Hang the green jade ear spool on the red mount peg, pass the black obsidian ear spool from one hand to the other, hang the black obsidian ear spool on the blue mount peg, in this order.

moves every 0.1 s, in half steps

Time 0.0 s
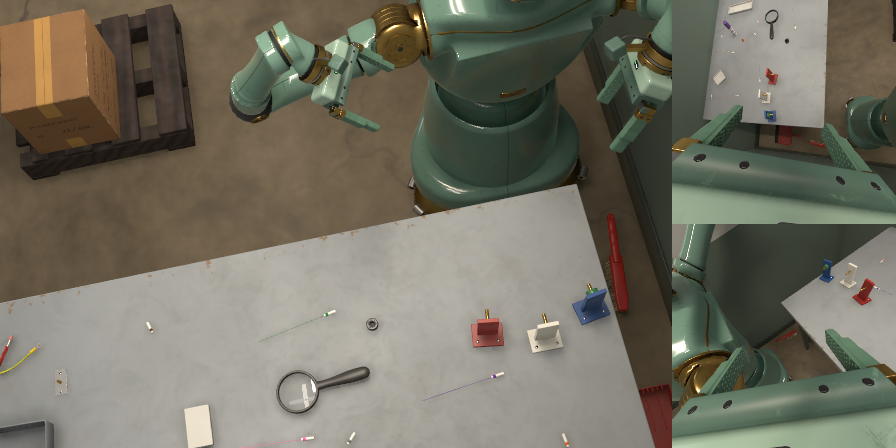C567 R471875458576564486475508403110e402905481 L564849426456583466496537593110e624861468

R500500502 L500498502
B502500497
B506500489
B511501479
B515501470
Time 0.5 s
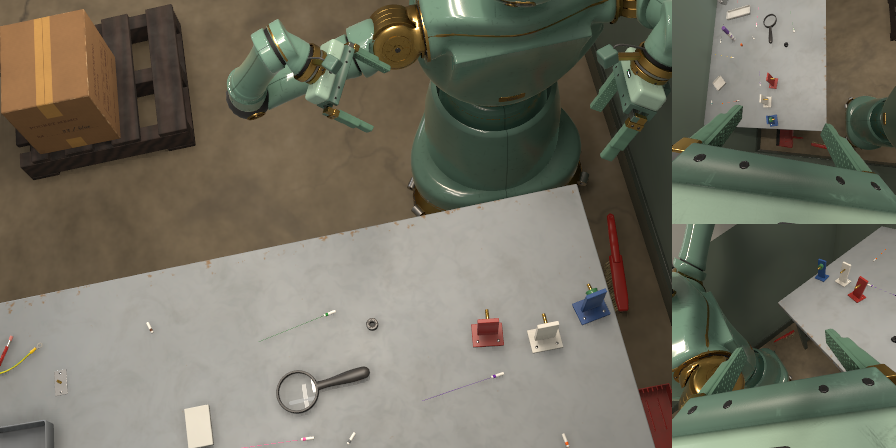C567 R468875458575564482471508405110e401905482 L559849421454583468500537593110e622861463

B517501465
R498498501 L498500501 B518501465
B517501467
B513501473
B509501483
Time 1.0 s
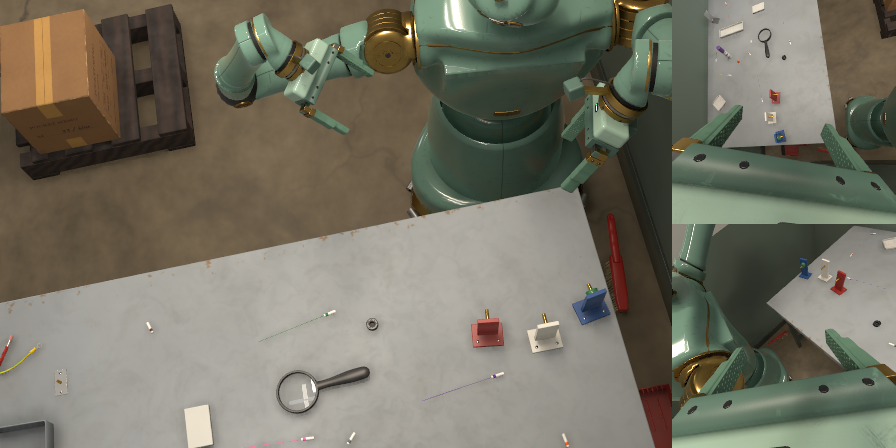C567 R459875457573564474460508409110e395905490 L545849409451583474511536592110e612861443

hold
hold
hold
hold
hold
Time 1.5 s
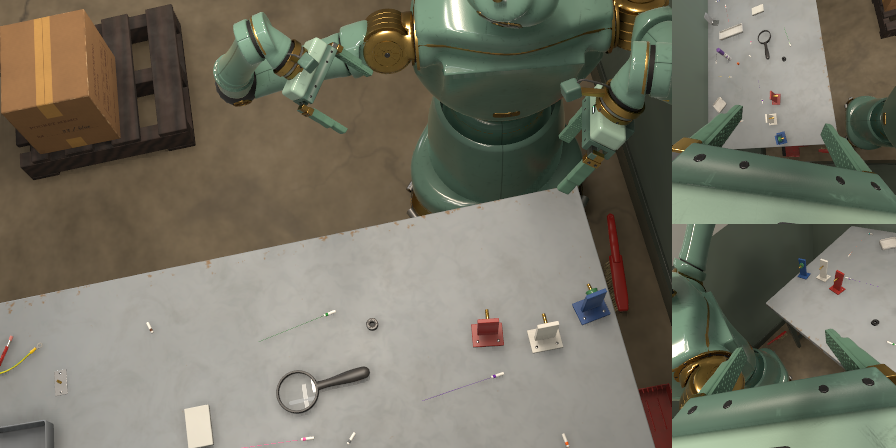C567 R459875457572564473459508409110e395905491 L544849409451583474512536592110e611861441

hold
hold
hold
L501502502499500498460
L504516498498506495460
L507534497497512488460
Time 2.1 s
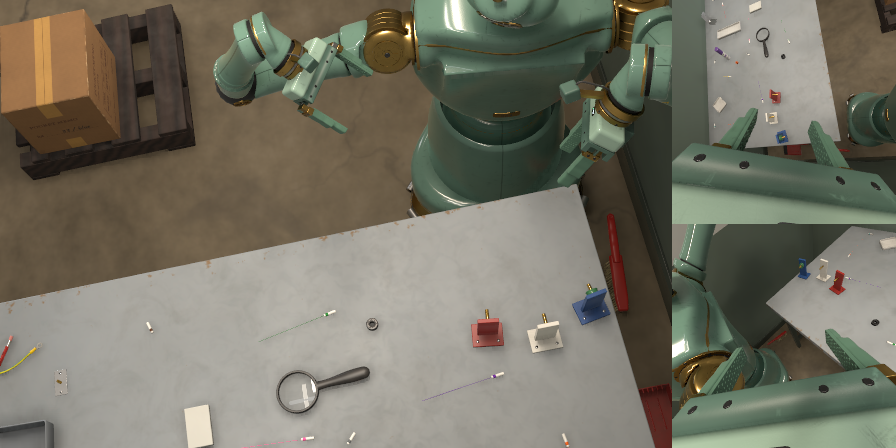C567 R459875457572564473459508409110e395905491 L545851409452584474516537591070e612861441

L512554492495516480475
L513566490493520475500
L515572489492522473500
L516572491492524473500
L516572491492524473500e510524493
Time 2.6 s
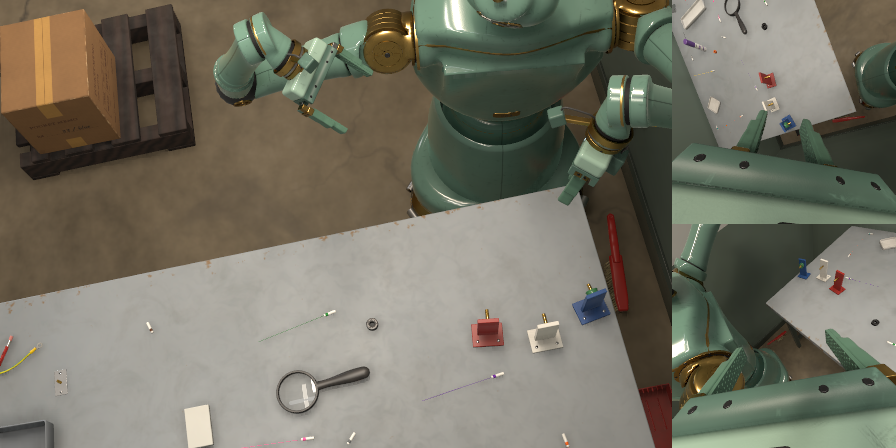C567 R459875457572564473459508409110e395905491 L549871406469592476543536583046e616866440

L517572488492524473500
L516572486492522473500
L517572488492522473500
L515570489492524473500
L514570487492524473500
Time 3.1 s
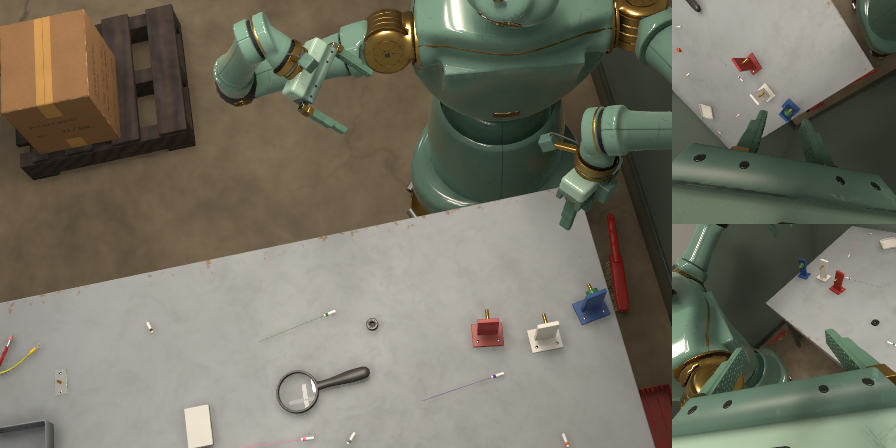C567 R459875457572564473459508409110e395905491 L553889403486595474567529568046e619872439

L516570486490522474500
L517570488490522474500e506524495
L517570488492522473500
L516572486492522473500
L517574484492524473500
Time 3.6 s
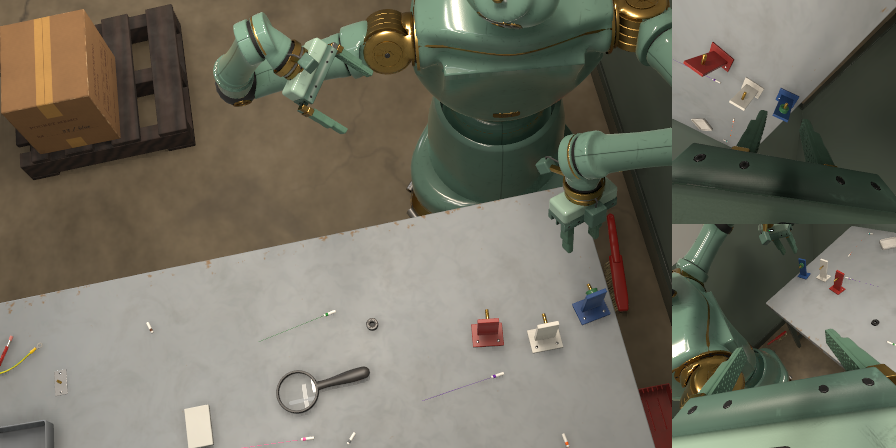C567 R459875457572564473459508409110e395905491 L557912398505594466587512547046e621878438

L517578479492522473500
L517584470493518479500
L519584463495514485500
L517566468
L512542477499502498500
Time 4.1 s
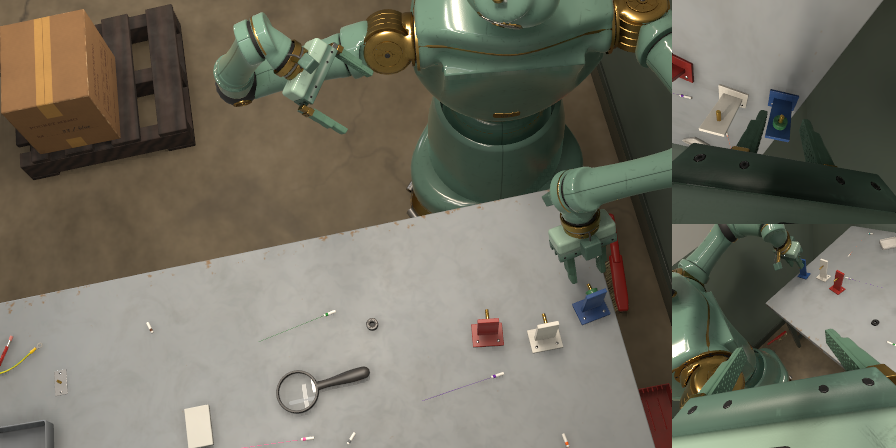C567 R459875457572564473459508409110e395905491 L561932391514591461594500535046e622886436

L506520489
hold
hold
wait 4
L501496502
hold
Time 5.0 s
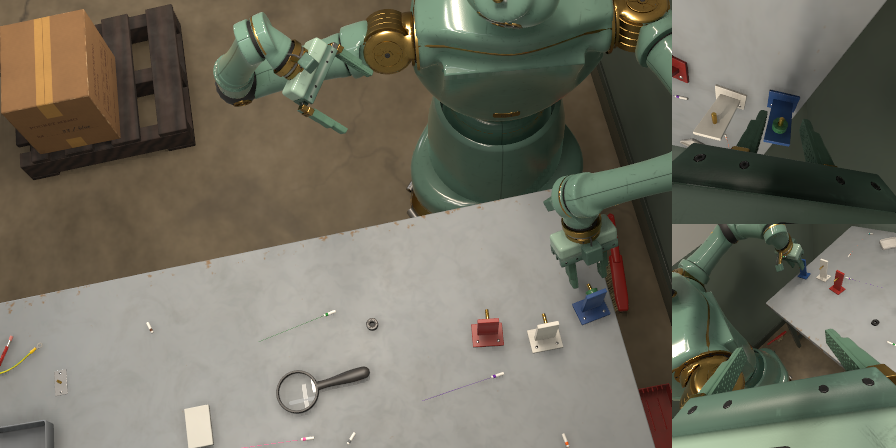C567 R459875457572564473459508409110e395905491 L562934389514591461594500535046e622888436

hold
hold
L502510490500500500492
L504520480e497500499
L506518480500502500500e498494501
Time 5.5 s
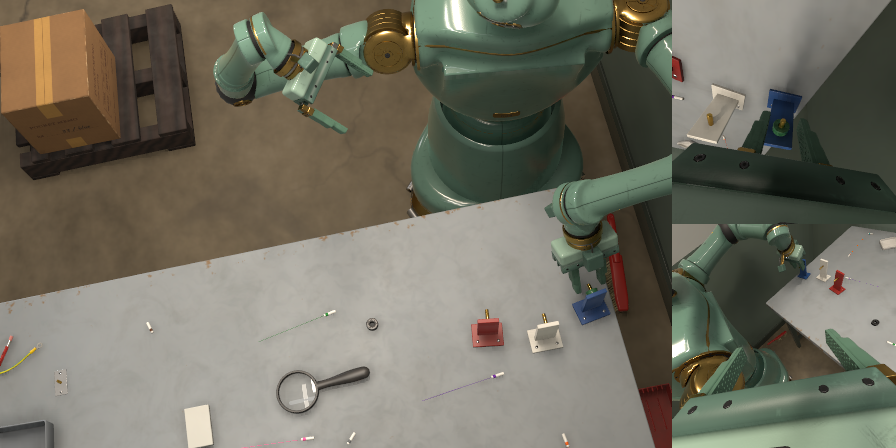C567 R459875457572564473459508409110e395905491 L563937386514591461594500535038e622888436

L506510484e501494502
L503504492
hold
L500498500
L500498500500500500480
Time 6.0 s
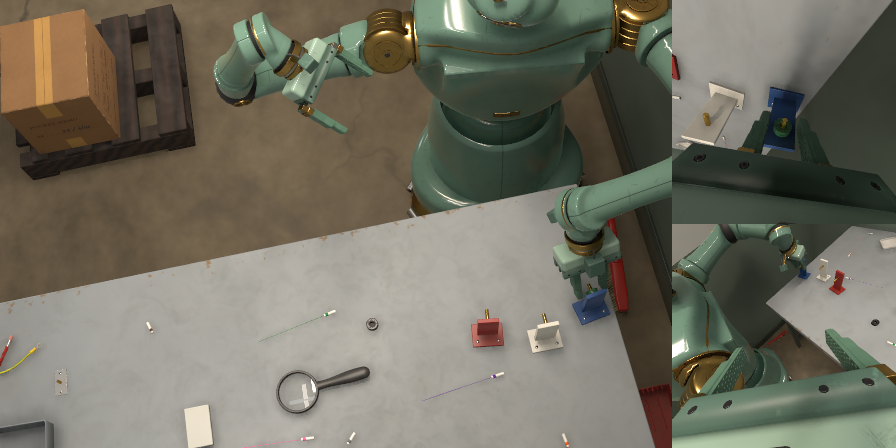C567 R459875457572564473459508409110e395905491 L563938385514591461594500534038e622887436

hold
hold
L501498502498500501493
L499498507
L494498516500500500504
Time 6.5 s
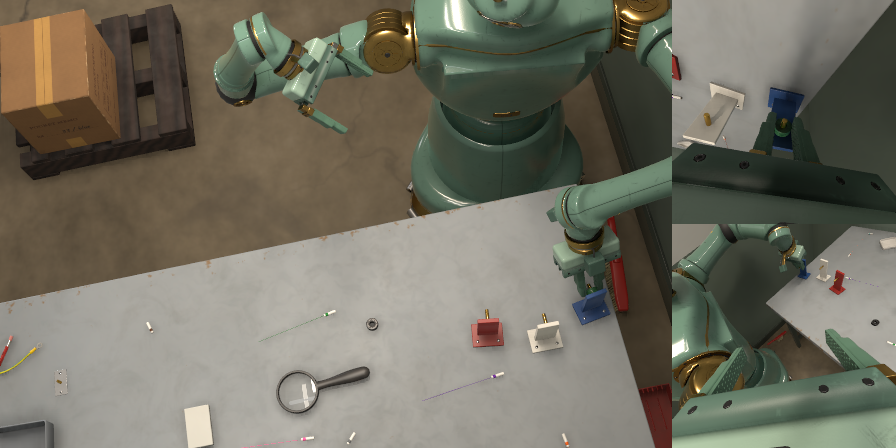C567 R459875457572564473459508409110e395905491 L563938386514591460594501534023e622887436

L491498524
L489498529
L487498534
L480498539
L458498534500506500500
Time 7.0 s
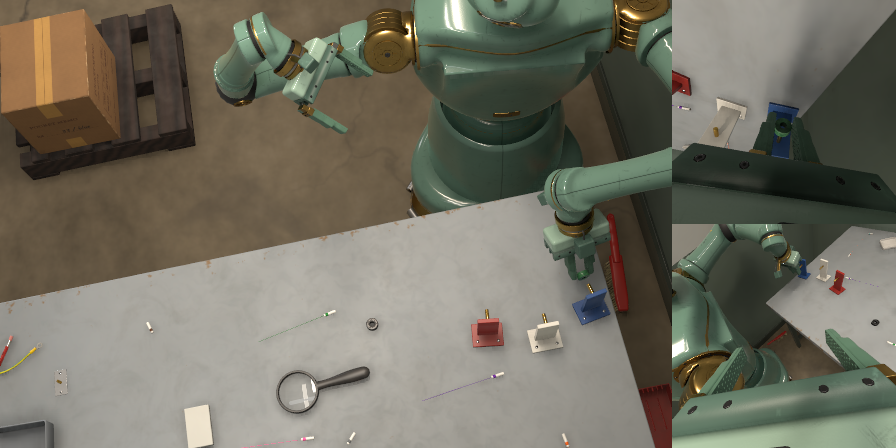C567 R459875457572564473459508409110e395905491 L560938394514591460594501534023e621886436

L426498520500512500500
L407500502502516499500e423502475
L399500486500520500500e415508477
L398500478498520501500e416510483
L397498476498520501500e414508488
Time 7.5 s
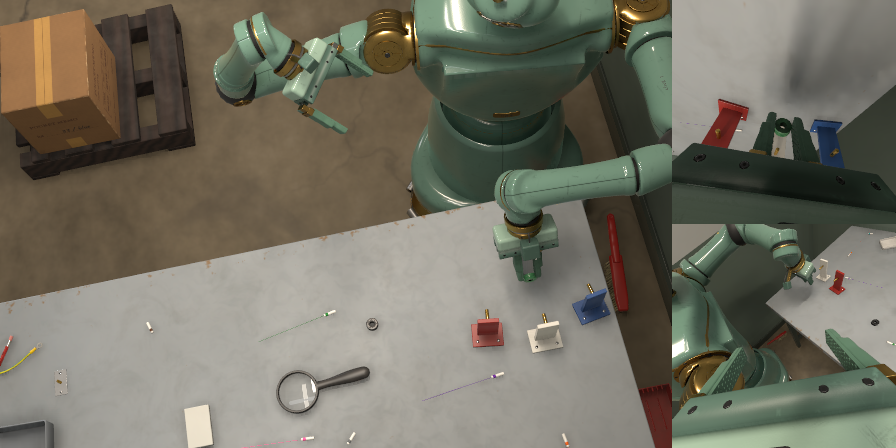C567 R459875457572564473459508409110e395905491 L532938393508591459598499518023e601886431

L400498473498520501500e414508495
L406500466498520501500e417510500
L430498461499516503500e433510502
L463498462499510503500
L488498468
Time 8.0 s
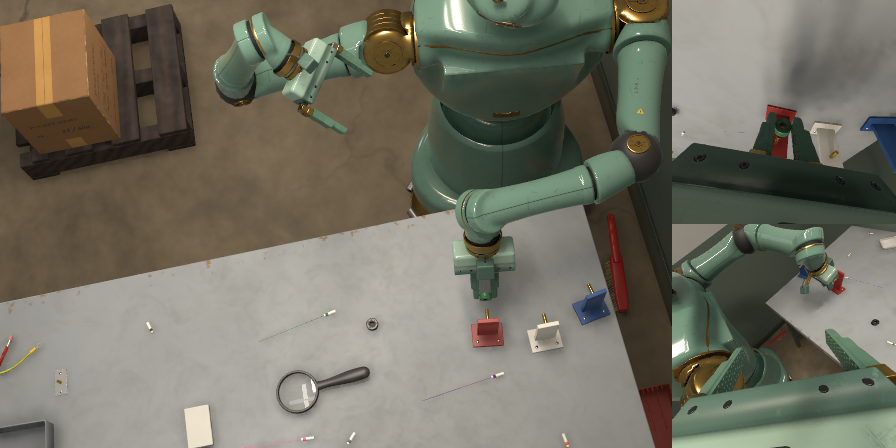C567 R459875457572564473459508409110e395905491 L514938384502591459600500505023e581888431

hold
L501498497
hold
hold
hold
L501498493
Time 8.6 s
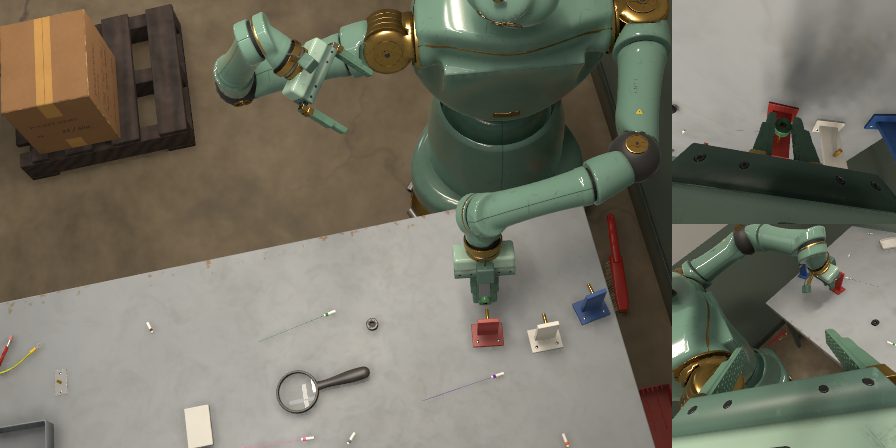C567 R459875457572564473459508409110e395905491 L514938382501591458600500504023e580889431

L502498486
L503498488
L502498490
L500498491
L500498491
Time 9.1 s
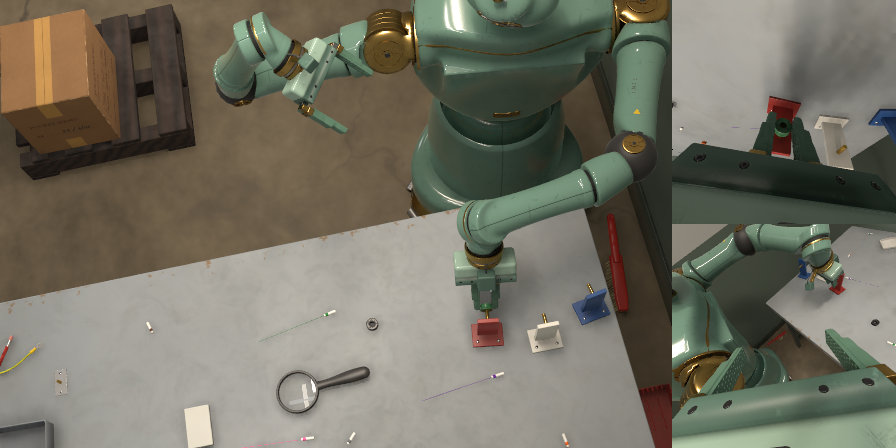C567 R459875457572564473459508409110e395905491 L514938379502591458600500504023e579889431

L502498484
L504498479
L502500479
L500500485
hold
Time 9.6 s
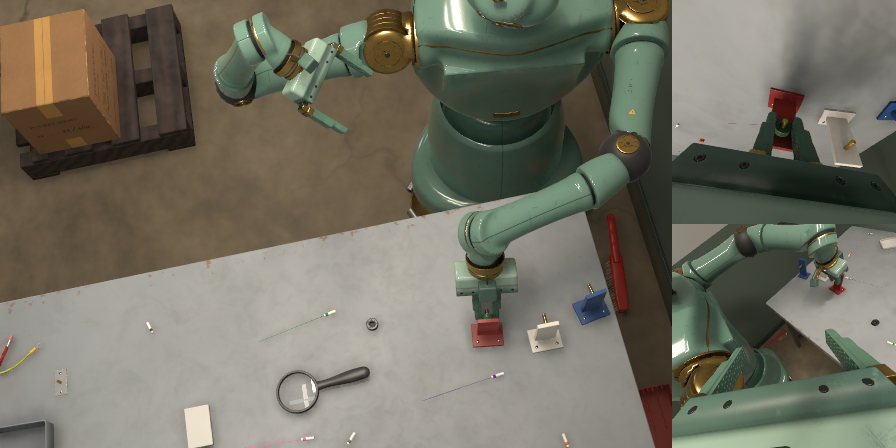C567 R459875457572564473459508409110e395905491 L514938374502591458600500504023e577889431

L502498499
hold
hold
R501510482502506504460 L501498502500500500523
R501524458504514505460 L500498504
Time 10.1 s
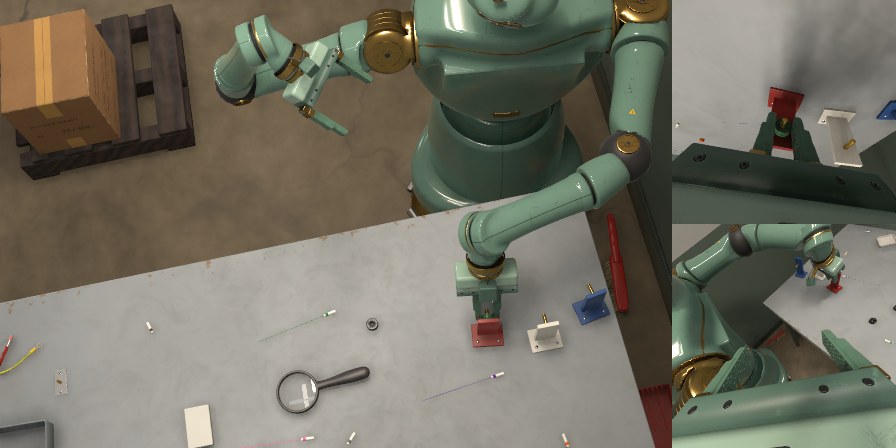C567 R459876455571565472458508410101e395905491 L514938374502591458600500504023e577889431

R500536436508522507460 L498494516
R500544421509528511475 L499490531
R499548415509530511500 L499482547
R499550410508532512500 L499476555
R498552409508532512500 L497466556e516478502
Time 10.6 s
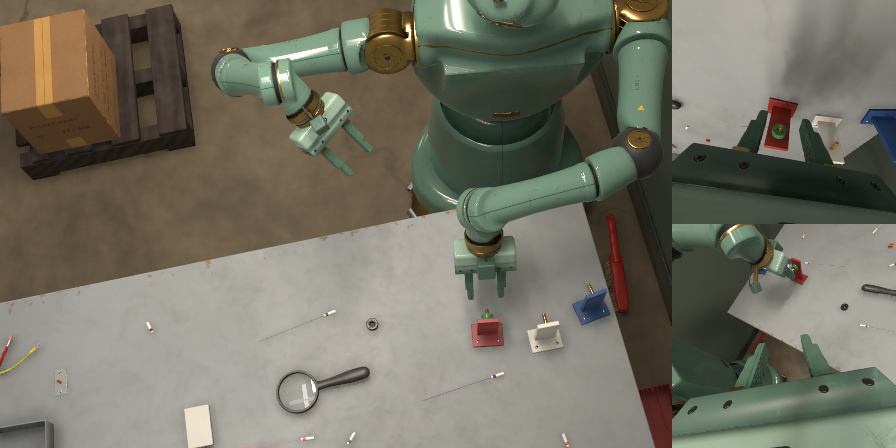C567 R459889434557574463436510424046e394899494 L514934383501591458600500504046e581886431

R497550411509532511500 L498458554e510476502
R497548411509532511500 L498464540
R497548411508532512500 L499476527
R497550409508532512500 L499488513
R497550409508532512500 L500496504
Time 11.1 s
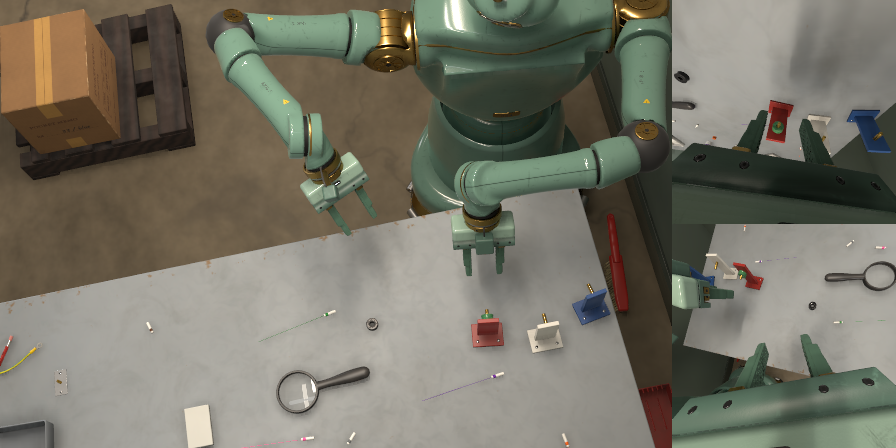C567 R457905407533584457414508449046e400867494 L513927392501591458600500504046e583881432

R499548410507532510500
R501548414507532510500e554450419
R500554417505530511500
R500560421505526511500
R501570434504520509500
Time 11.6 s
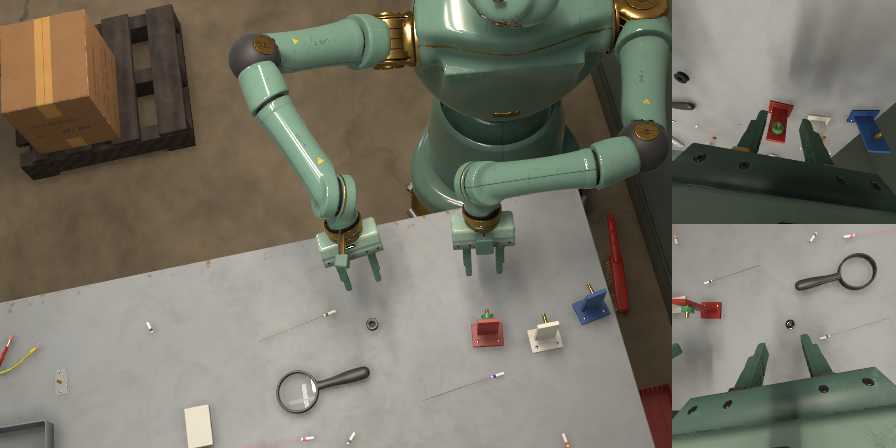C567 R457922384513590458404501474046e415853471 L513927392502591458600500504046e583881432

R504580446502516505500
R504584459501510502500
R503582472
R503566483
R504544489e499528478 L501498502
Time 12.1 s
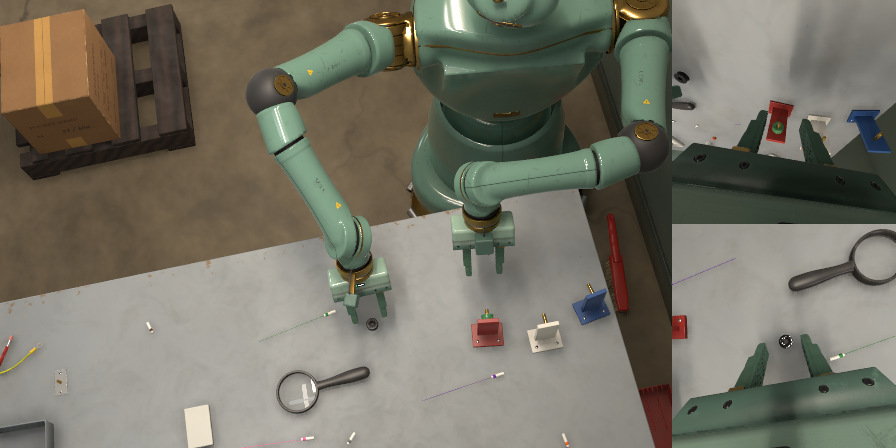C567 R457942376509591459402500479046e422859456 L513927392502591458600500504046e583881432

R502520495e497520488
Re497506499
hold
hold
hold
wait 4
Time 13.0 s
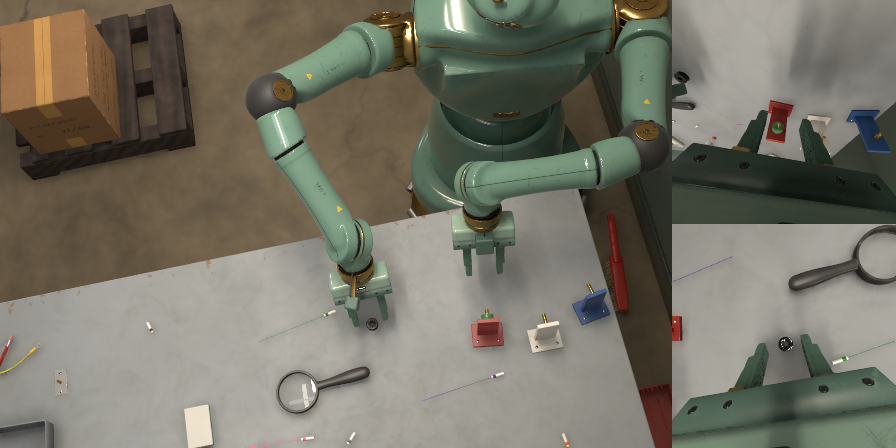C567 R458944375509591459402500479046e422861455 L514927392501591458600500504046e583881432

R500510504
R500524504
R502530499
R501528497
R501520497e499514492
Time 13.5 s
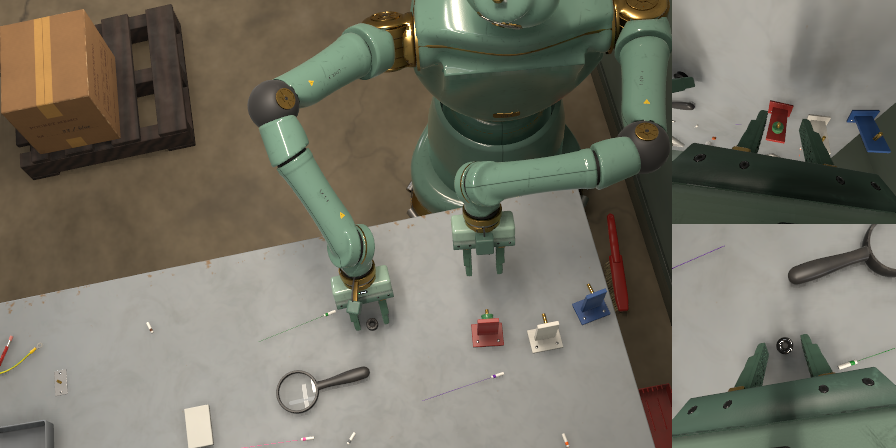C567 R458951375509591459402500479046e422863453 L514927392501591458600500504046e583881432

R499514498e497516493
R500506500e497510497
Re499504498
hold
hold
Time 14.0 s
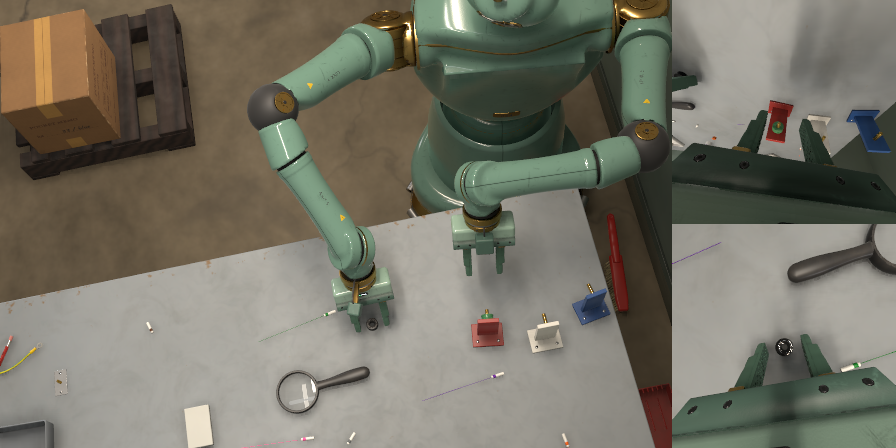C567 R458952375509591459402500479046e422865452 L514927392501591458600500504046e583880432

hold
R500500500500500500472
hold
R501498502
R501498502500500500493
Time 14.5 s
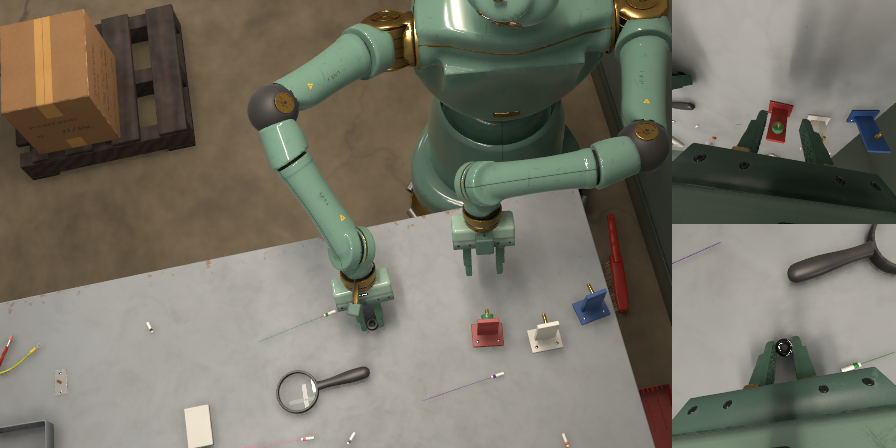C567 R458952375509591459402500479023e422865452 L514927392501591458600500504046e583881432

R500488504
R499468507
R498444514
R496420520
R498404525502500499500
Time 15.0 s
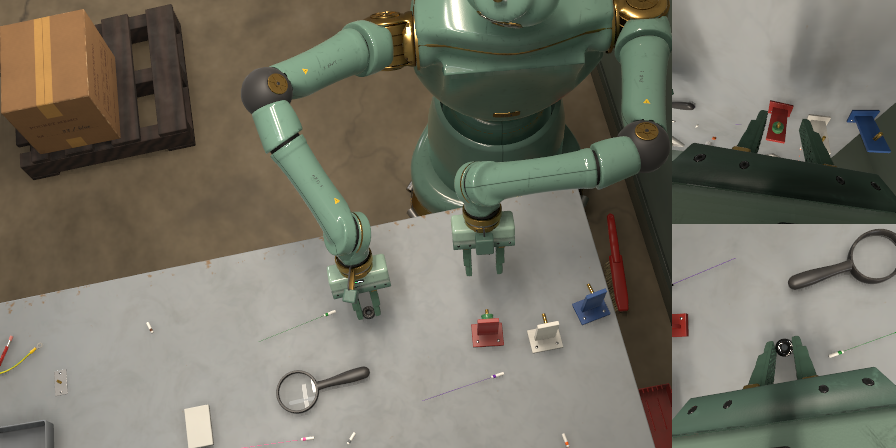C567 R457938378509590458402500479024e420860458 L514927392501591458600500504046e583881432

R501396530505498496500
R508408533509494491490
R518434536516490482500
R527458536522486475504
R528476533524484471500
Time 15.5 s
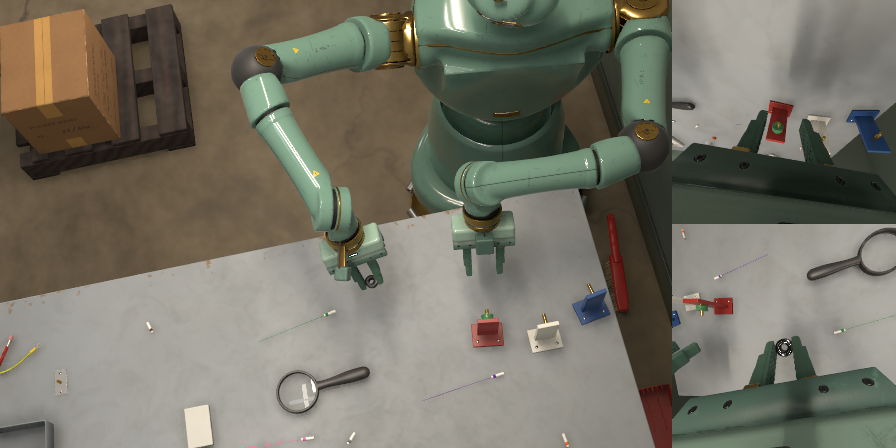C567 R461920387526592472405518473023e416856467 L514927392501591458600500504046e583881432

R530486533524484471500
R530488533523486472500
R529488531523486472500
R527486532523486472500
R527486532523486472500
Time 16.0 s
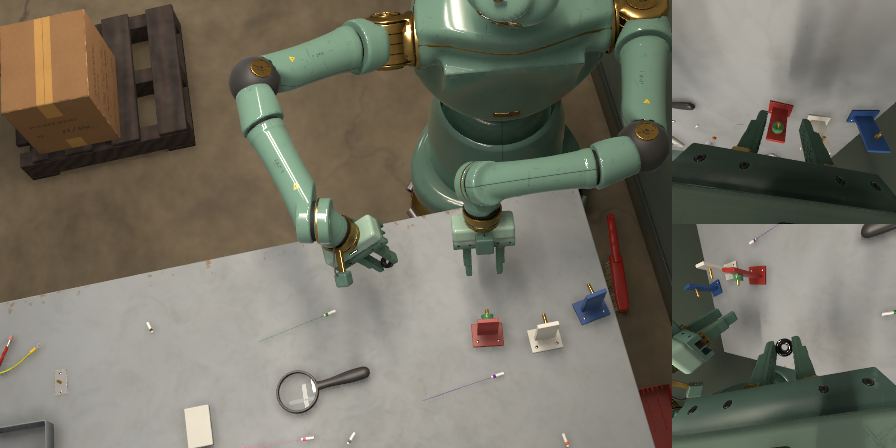C567 R469916395552586497418548468023e413862464 L514927392501591458600500504046e583880432

R527486532521484473500
R527486532522484475500 L495494509498504501500
R525486532523486474500 L487488521497510503500
R525484532523486472500 L477478537495518504500
R525484532523486472500 L466468550494526507500
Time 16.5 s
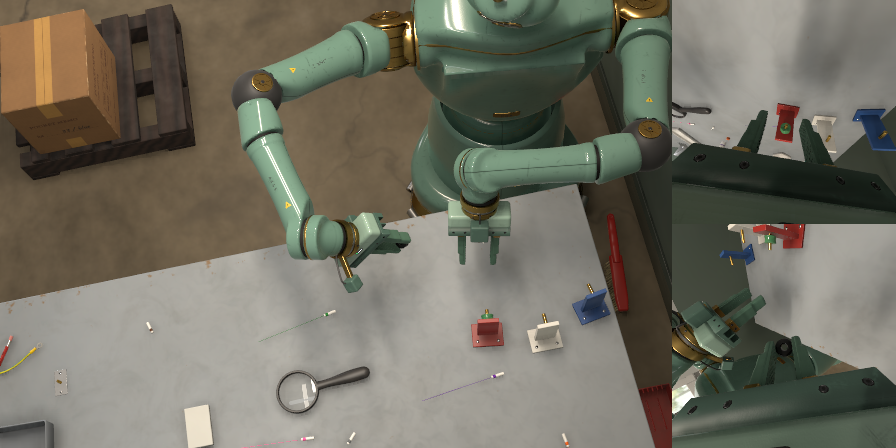C567 R477913404570568522438573471023e414866460 L510923398495589456600503494046e584879432

R525482532523486474500e502524484 L461464559493530510500
R525482531522486475500 L460462562493530510500
R522484530521486473500 L459462565493532510500
R523482531523486472500 L457462565493532510500e496496502
R523482531523486472500 L459464565493532510500e492498501
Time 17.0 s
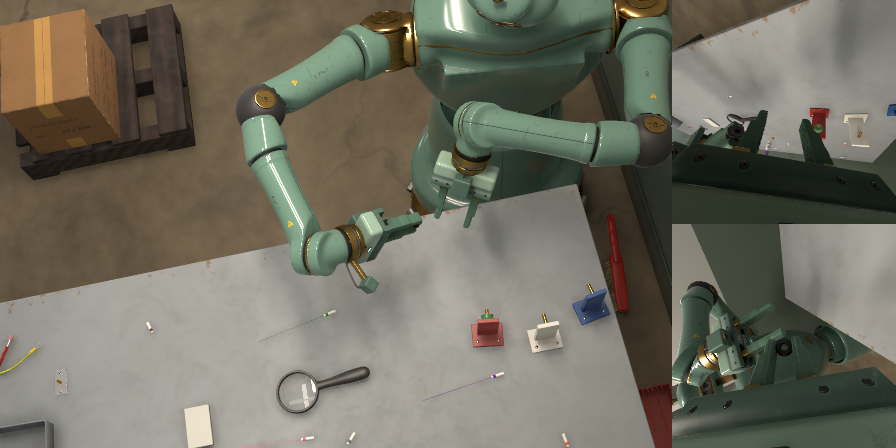C567 R483908411580544541460590481023e414872456 L499914414475585454594510467046e585877433

R519484529522486475500 L460464562493530510500e492498501
R517486523519488478500 L466470552494526507500e490496502
R513488518514490483500 L475478537496518506500e492498501
R508492512508494490500 L484486523497510503500e494500501
L494494511
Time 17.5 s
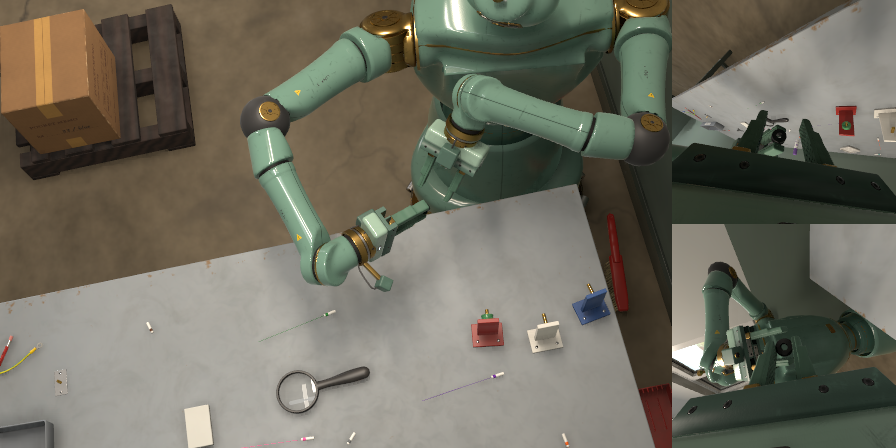C567 R487905417581522555479597492023e416877452 L491907426460581457584513448046e582876433

L500498504500502500500
hold
hold
hold
L493498485
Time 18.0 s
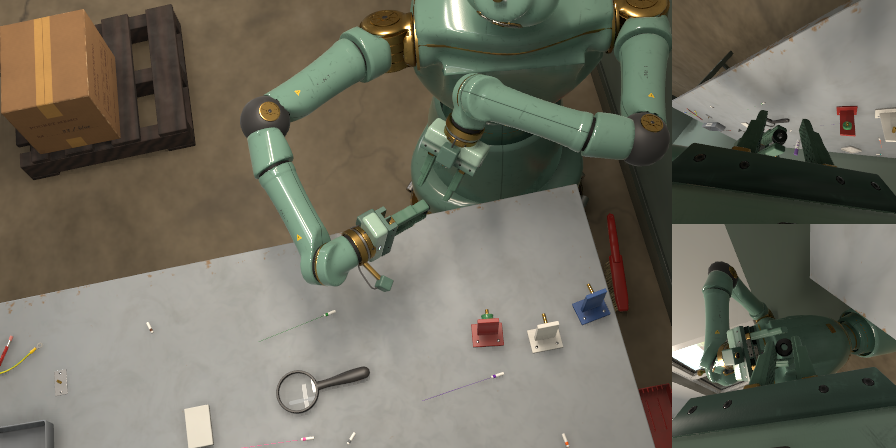C567 R487905417581522554479597492023e416877452 L491906426460581457584514447046e582876433

L487498471
L484498470
L484496474498500501500
L487496482
L491498484
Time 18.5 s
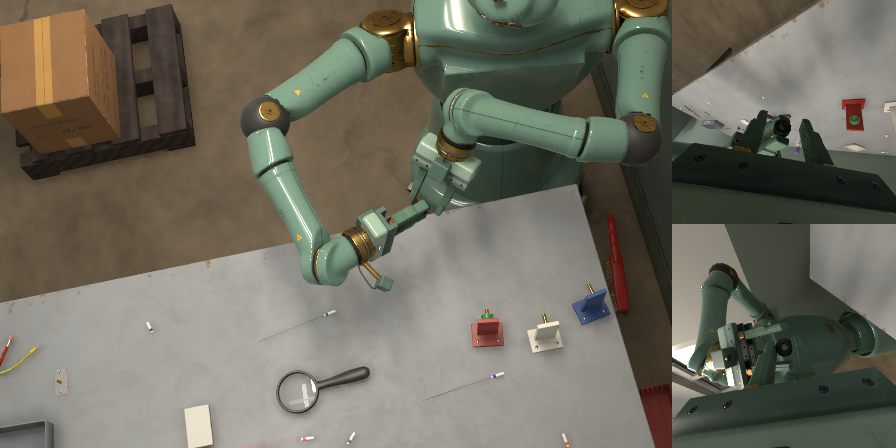C567 R487905417581522554479597492023e416877452 L487906419460581457584513447046e579876433

L494498492
hold
L501498502
L501498502500500500472
hold
hold
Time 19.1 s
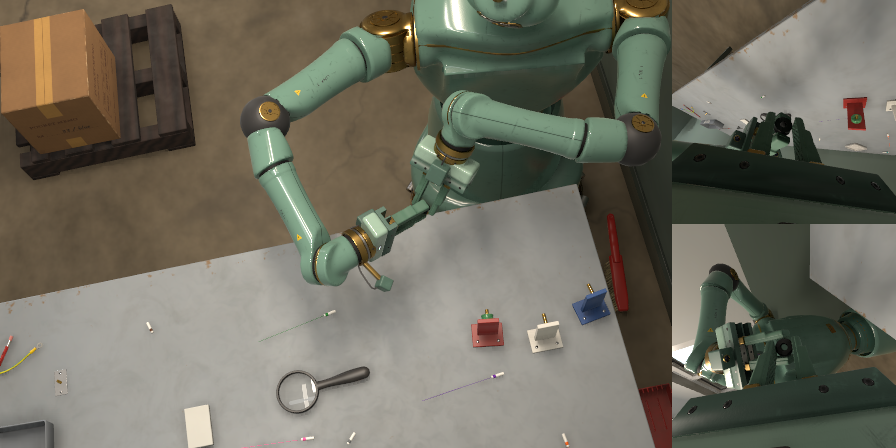C567 R487905417581522554479597492023e416877452 L487906417460581457584513447023e579876434

hold
hold
L501500502500500500492
hold
hold
R501498502500500500523
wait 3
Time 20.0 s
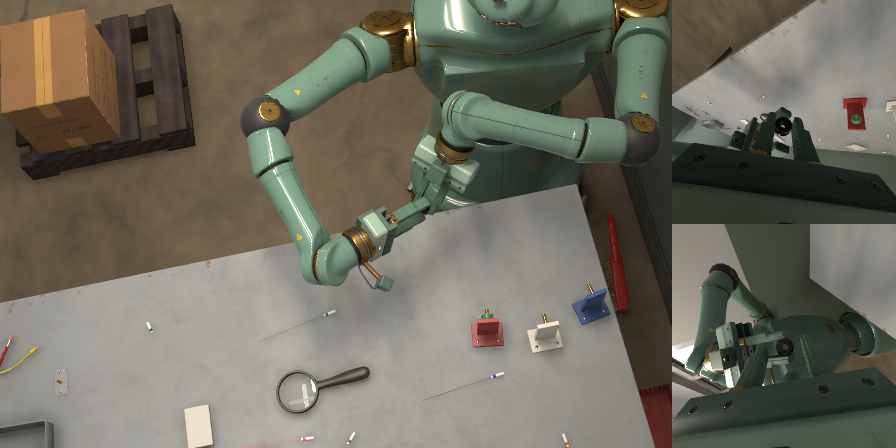C567 R487905417581522554479597492046e416877452 L487906418460581457584513447023e579876433

R492496493 L509502505500498500500
R477492478 L525508513500494500500
R472494471494504507500 L549516507502486499500
R478500479486510517500 L570526490505476496500e545508493
R484504489480512524500 L584532478506470495500
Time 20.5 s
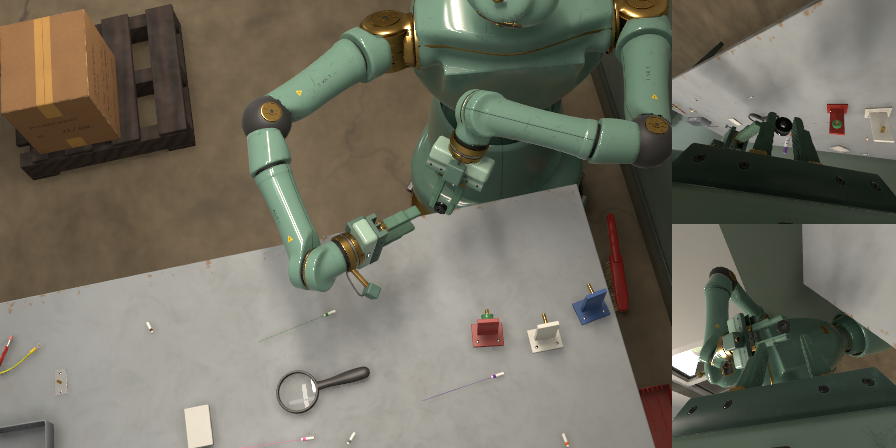C567 R482904412581530550472595488046e416875452 L497910418466582454589513457023e586877432

R488506492478514525500 L591534472507468492500
R489506494477514526500 L593534472507466492500
R487506495477514526500 L591534472506466493500
R487506495479514527500 L591534472506466493500e552510503
R488504492479514527500 L591534472508466494500e550516504
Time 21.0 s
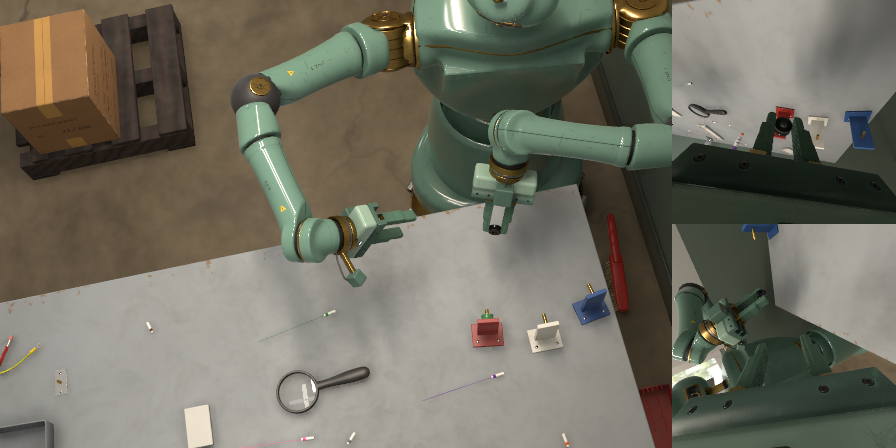C567 R478906410575558531448581475046e412868461 L522920410485586452599510487023e602879432

R486504493478514525500 L591534472508466494500e553512507
R486504493478512525500 L591534474506466493500e550510508
R486504493479512527500 L591534474506466493500
R484504494479514527500 L592534474506466493500
R484504494478514525500 L584534473506470493500
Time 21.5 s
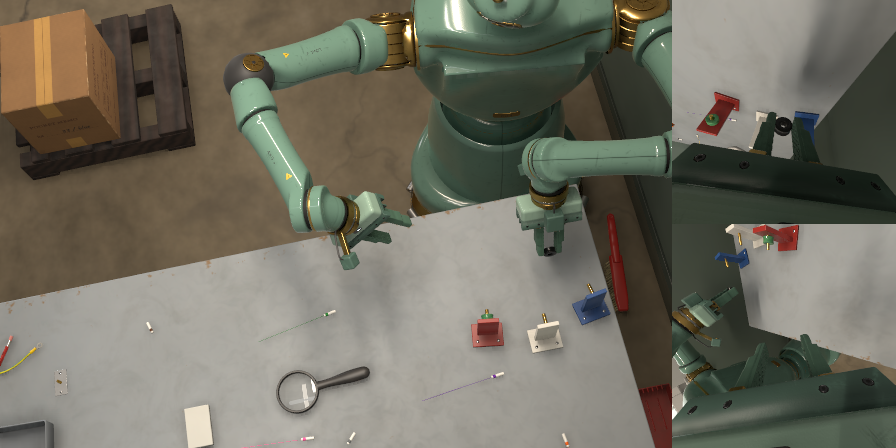C567 R474908407562578510428562469046e410863469 L544929402503590456598505517023e616883435

R484502494478514525500e493490523 L575532466506474495500
R486502493481512522500 L558530463505482496500
R491500495488508516500 L535522467501490497500
R493498499493504510500 L518512477
R498498501495502504500
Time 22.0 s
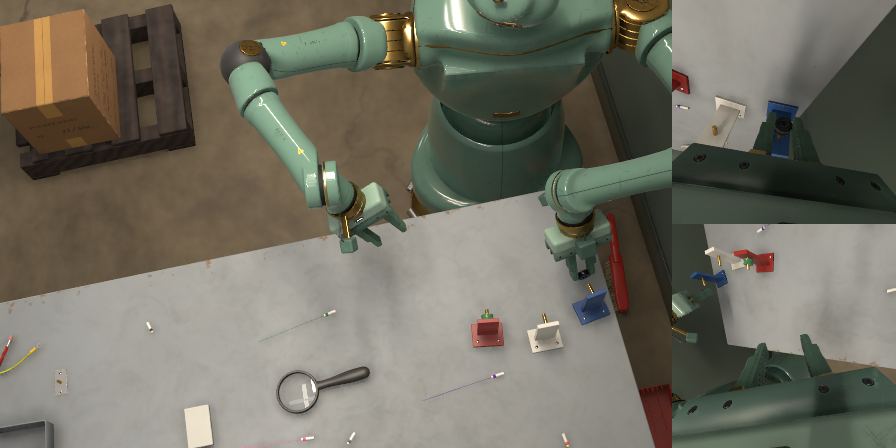C567 R471908405546588491415541468046e409861473 L560937393514591461594500534023e621886436

hold
R499500503
hold
L501500497
L503500492
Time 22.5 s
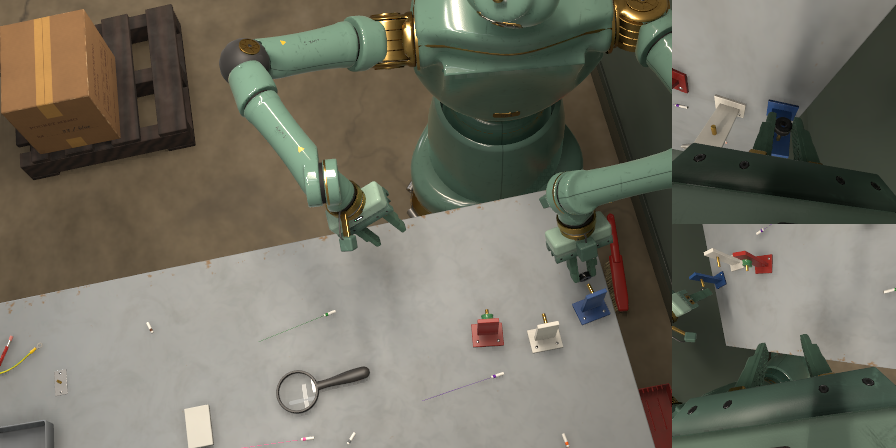C567 R470909405545589490414540468046e409861474 L561938392514591460594500534023e622886436

L504498489
L504498489
L503498492
L503498492
L505498487
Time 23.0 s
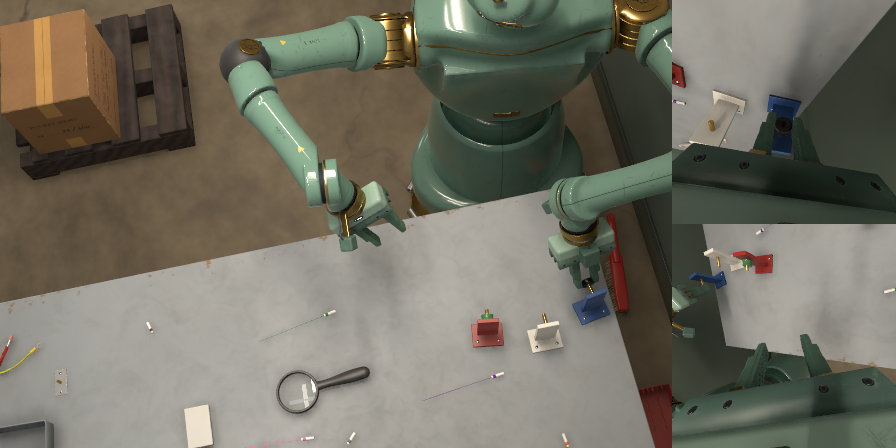C567 R471909405545589490414540468046e409861474 L562938389514591461594500534023e622886436

L507500481
L509500481
L507498486e499512498
L505498491e499510498
hold
